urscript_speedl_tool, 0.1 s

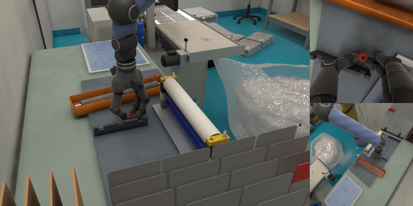R -96 546 774, -1 100 0, 78 1 62, 17, tips 0 -19 175, 15 20 177, -15 20 178. Base. Camera 1442, -1 54 84, 100 2 0

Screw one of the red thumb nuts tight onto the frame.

speedl(in_tool([-0.026, 0.001, -0.104, 0.00, -0.01, -0.22]), a=5)
rq_move(251)
set_thumb([0.000, 0.000, 0.000])
set_index([0.000, 0.012, 0.004])
set_middle([0.000, 0.000, 0.000])
set_base([0.000, 0.000, 0.00])
